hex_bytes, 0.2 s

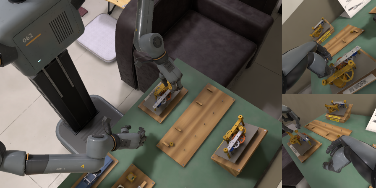R -102 1095 419, 7 74 67, 95 16 -28, 30, tips 17 23 123, 26 70 125, 6 70 125, -15 71 121. L 53 1055 598, 3 100 -2, -72 4 69, 22, tips 20 -27 123, 25 -66 125, 6 -66 124, -13 -40 61. Base. Camera 1158, -6 88 47, 100 7 0

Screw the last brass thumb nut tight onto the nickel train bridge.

8047FE803800800800AF68008008008008008008008008008008008008058057FD800800800C5C7F37EE80380080080080081780B8027FF81D800800800
